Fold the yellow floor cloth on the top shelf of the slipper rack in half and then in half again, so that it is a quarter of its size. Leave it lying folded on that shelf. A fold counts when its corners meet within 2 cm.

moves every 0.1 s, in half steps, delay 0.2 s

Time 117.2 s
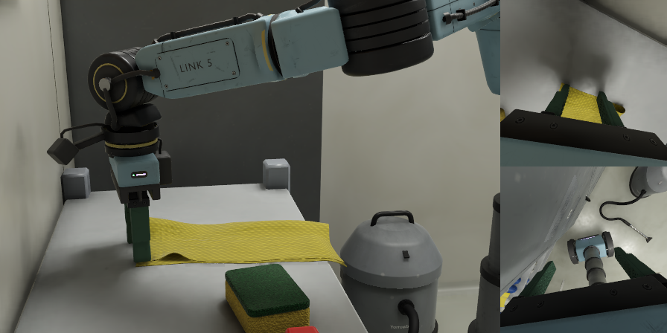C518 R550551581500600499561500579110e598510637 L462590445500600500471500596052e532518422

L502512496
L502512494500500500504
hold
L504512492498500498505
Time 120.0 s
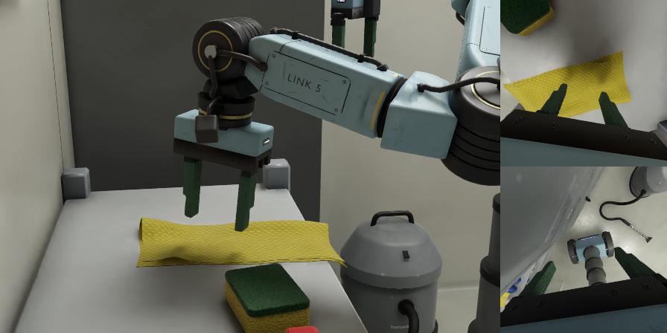C518 R550551581500600499561500579110e598510637 L489581446488599503407488536060e562545415

L530502503504474504500
L524502503502480504500
L516502503500486502500
L508502500500492502500
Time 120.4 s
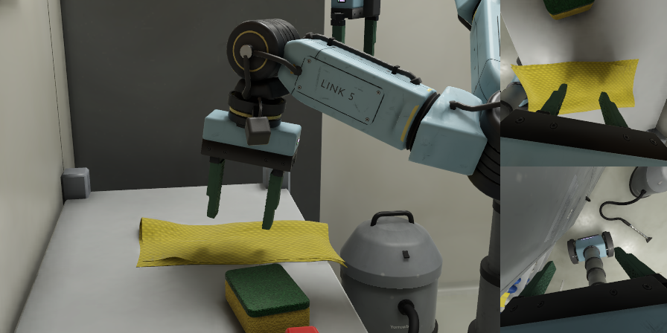C518 R550551581500600499561500579110e598510637 L495581447484599503403484518060e568549416

hold
hold
hold
R500498500 L500496500
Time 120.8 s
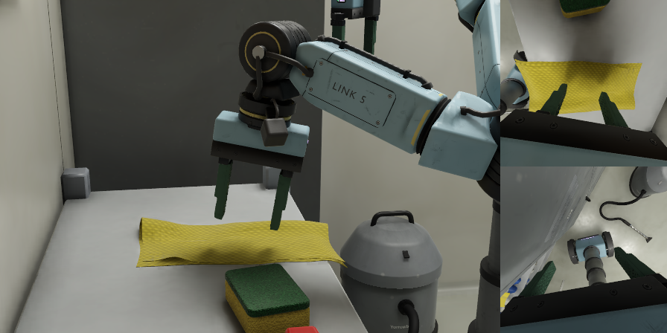C518 R550551581500600499561500579110e598510637 L497581447483599502402483512060e571550417

R500488500e500488500 L500488500e498482498
R500474500e500474500 L500476500e498470498
R500464500e500464500 L500464500e498462498
R500456500e500460500 L500456502e496462500
R500454500e500458500 L500454502e496460500
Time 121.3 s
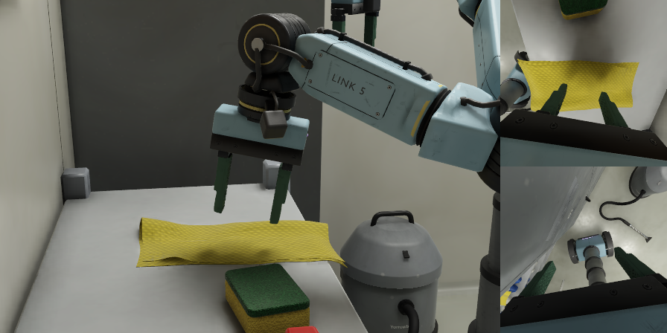C518 R550547581500600499561500579110e598505637 L497578447483599502402483513060e571545416

R500460500e500460500 L500458500e498462500
R500462500e500462500 L500462498e500462500
R500464500e500464500 L500464500e500462502
R500460500e500460500 L500460500e500460500
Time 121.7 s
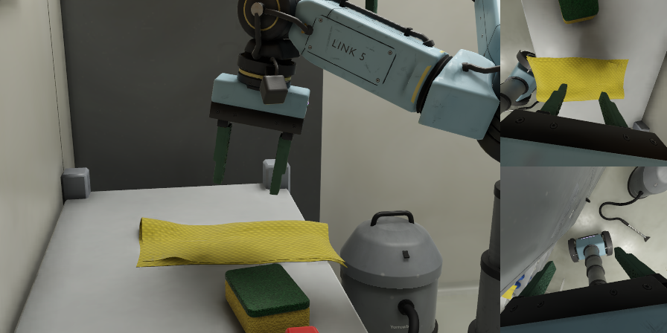C518 R550537581500600499561500579110e598496637 L497568447483599502402483513060e570536416

R500462500e500462500 L500462500e500460500
R500462500e500462500 L500462500e500460500
R500460500e500460500 L500460500e500460500
R500460500e500460500 L500460500e500460500
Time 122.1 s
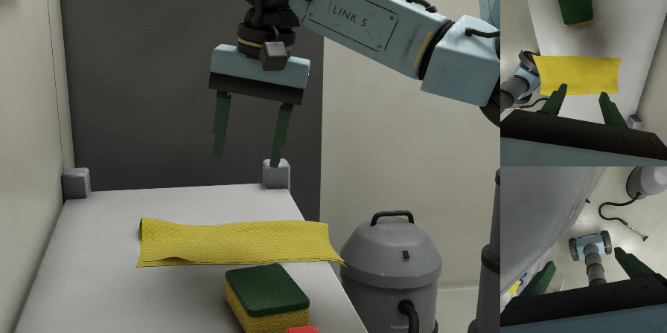C518 R550529581500600499561500579110e598488637 L497559447483599502402483513060e570528416

R500462500e500462500 L500462500e500462500
R500464500e500462500 L500464500e500464500
R500464500e500462500 L500464500e500464500
R500464500e500464500 L500464500e500464500
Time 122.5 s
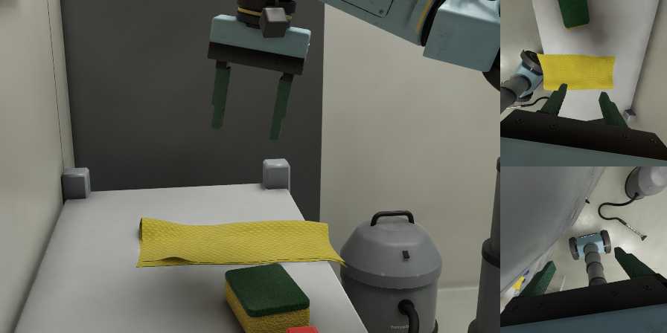C518 R550520581500600499561500579110e598479637 L497550447483599502402483513060e570519416

R500466500e500466500 L500466500e500464500
R500472500e500470500 L500472500e502466502
R500484500e502480502 L500484500e504474502
hold
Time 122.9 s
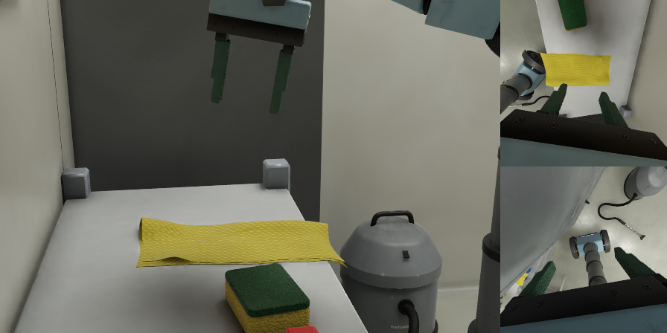C518 R550512581500600499561500579110e598472637 L497543447483599502402483513060e570511416

hold
R500500500
L500498500
hold
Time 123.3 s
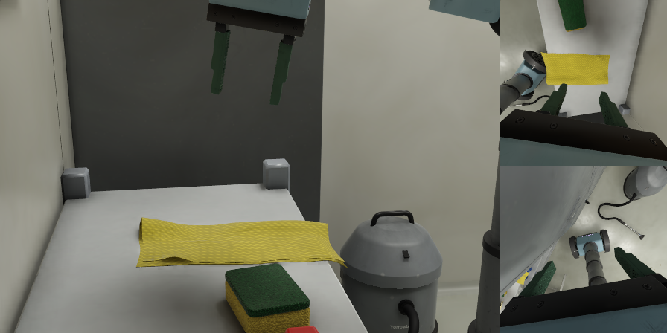C518 R550511581500600499561500579110e598471637 L497542447483599502402483513060e571510416

L508504500500498504503
L522514503502496512500
L536526503501494520505
L548536506501492528500
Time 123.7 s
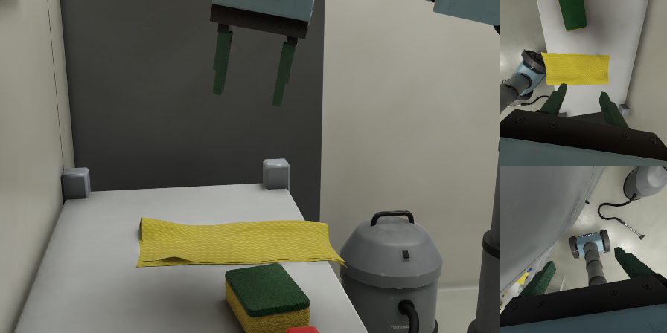C518 R550511581501600499561500579110e598471637 L499543448479598502403479511063e576512417

L554542506501490532503
L552544508501490534500
L548550508501490534504
L546556506501488534500
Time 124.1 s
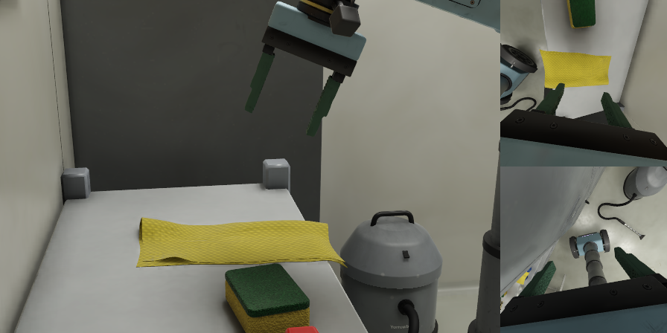C518 R550511581500600499561500579110e598471637 L508551449460592501409460505069e595518422

L544560506501488534503
L540566505501490536500
L532556505499492528500e577490579
L516528503499496514500e533482519
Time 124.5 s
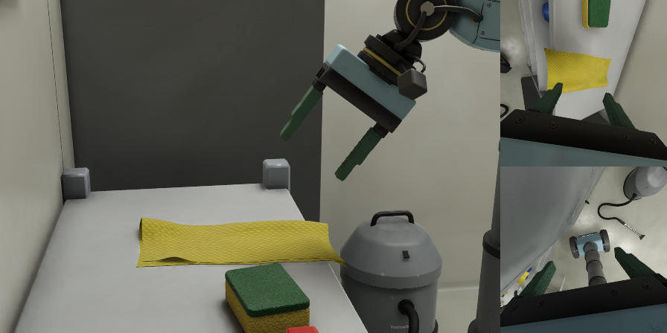C518 R550511581500600499561500579110e598471637 L519565450435576496424435497076e630522448

L502508500e505480476
L502520498502498506500e506488490
L512554500499494518503e522506543
L518564505499492522500e524512557
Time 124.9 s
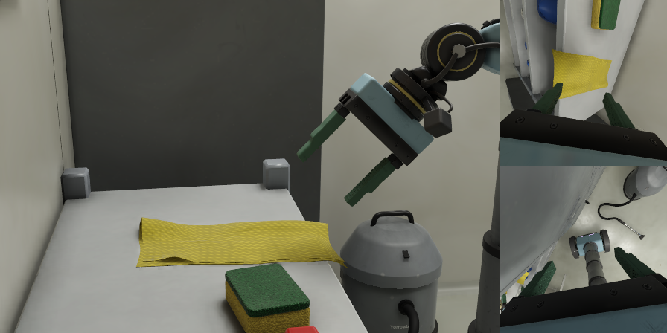C518 R550511581500600500561500579110e598471637 L521571450429570495430429496076e634519449

L512536506e509500518
Le499488480
L500502498500500500500e495484466
L500512500500500502500e495496480
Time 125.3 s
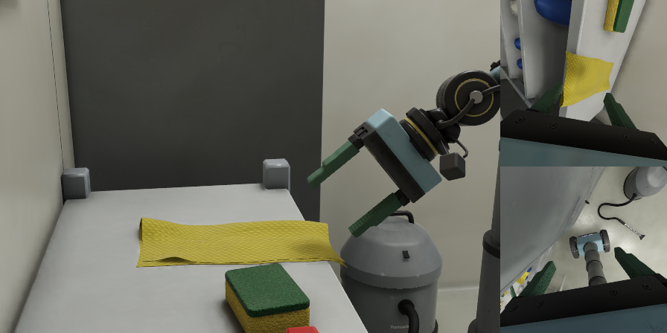C518 R550511581500600499561500579110e598471637 L524579451423563492437422494079e637520456

L502542500500496508500e495518520
L500562502500496512500e492532544
L498558504500498508500e489530538
L498540500
